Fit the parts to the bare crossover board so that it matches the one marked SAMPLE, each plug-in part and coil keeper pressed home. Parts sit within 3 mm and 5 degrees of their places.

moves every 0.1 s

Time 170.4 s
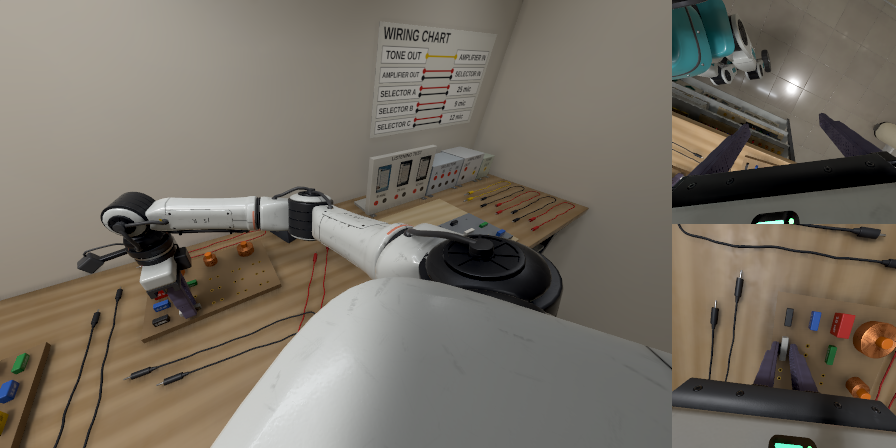C535 R414619329500600500450500587021e488560341 L421557174500600500457500410128e436525109 E436535

R502486500
R508477502
R517473505500500500508
R532476509
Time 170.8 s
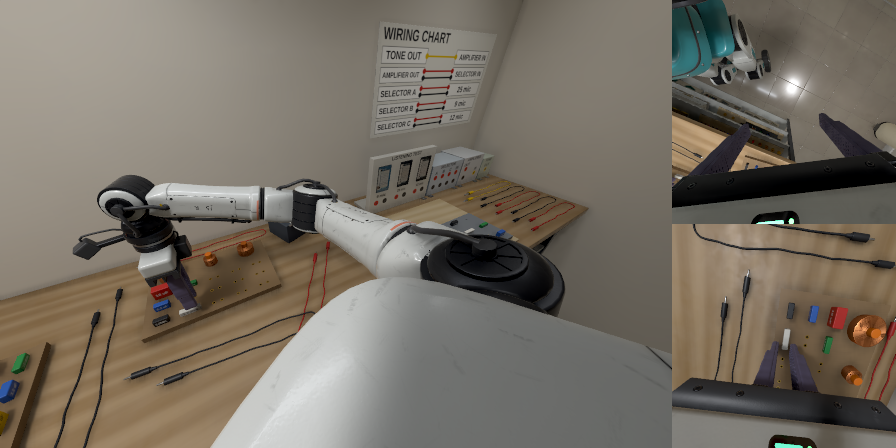C535 R418610330500600500450500587021e491556344 L421558174500600500457500410128e436525109 E436535

R546484513
R553493515
R554498515
R554501514
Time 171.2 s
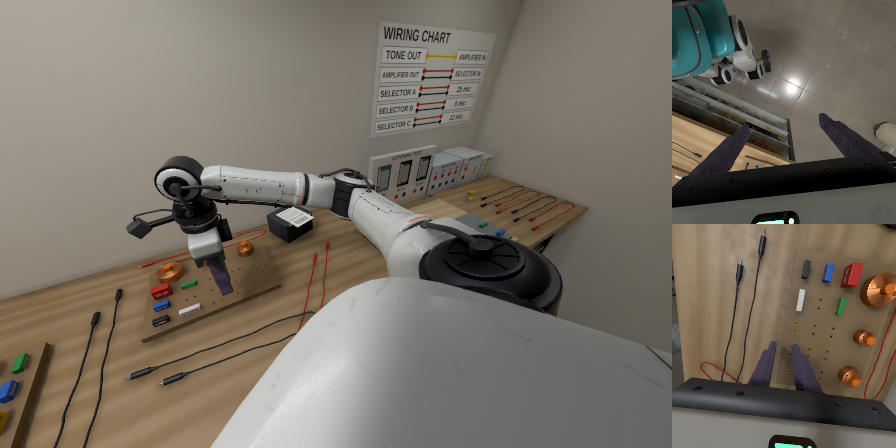C535 R440606336499600500450499587029e512555353 L421557174500600500457500410128e436525109 E436535

R554501514
R555500515
R555500515
R554501515
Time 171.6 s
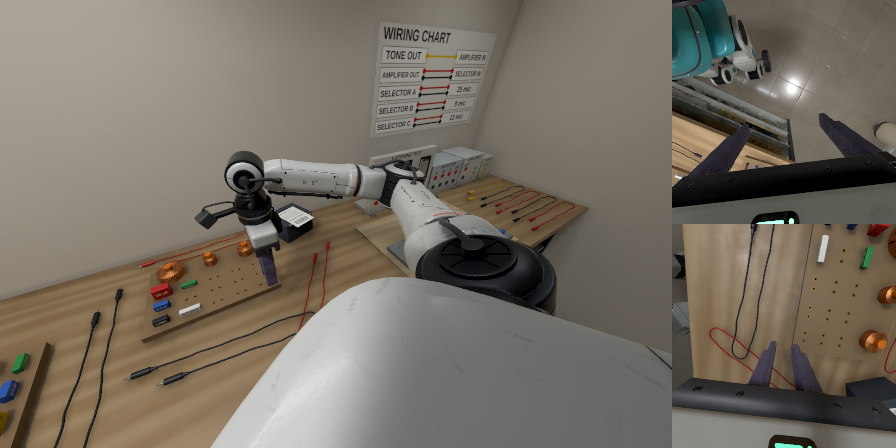C535 R464606343499600500450499587029e537551356 L421557174500600500457500410128e436525109 E436535

R554501515
R554500515
R553500514
R553500514
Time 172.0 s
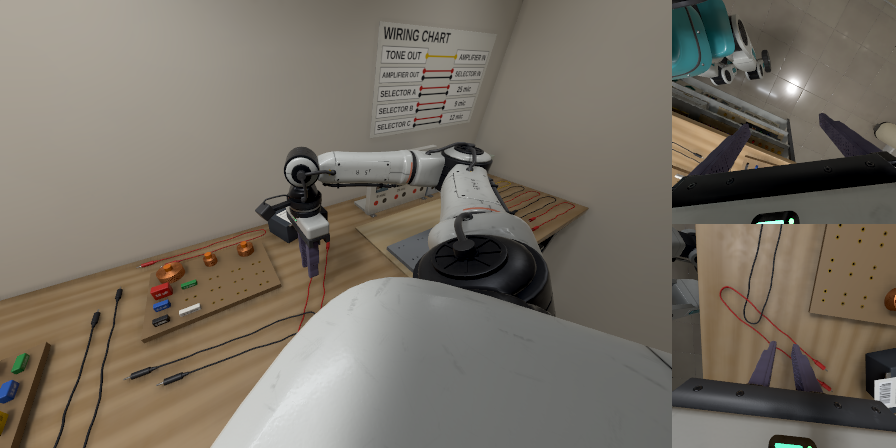C535 R487606350499600500450499587029e563540351 L421557174500600500457500410128e436525109 E436535

R554500515
R554500515e544474467
R554500515e538478465
R554500515e533481464
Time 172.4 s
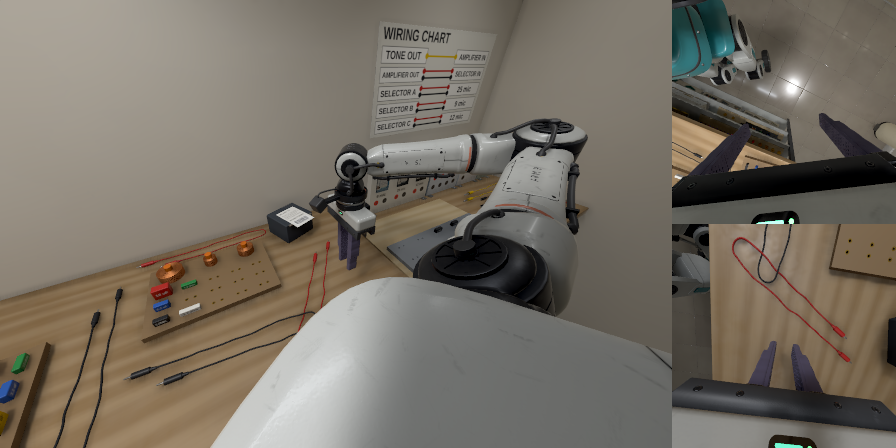C535 R511606356499600500450500587029e583528336 L421557174500600500457500410128e436525109 E436535

R554500515e529484464
R553499515e523486466
R554499515e519490468
R554500515e517494470
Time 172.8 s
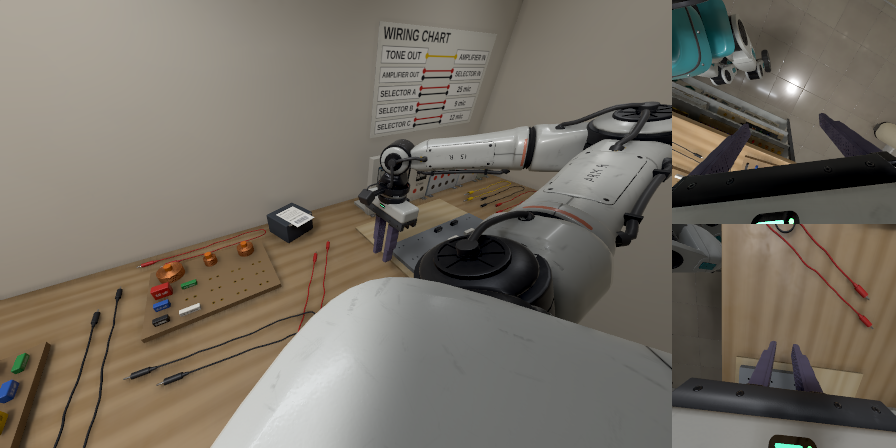C535 R535606363499600500450500587029e595521320 L421557174500600500457500410128e436525109 E436535

R553500515e514497474
R554500515e511500478
R554500515
R554500515
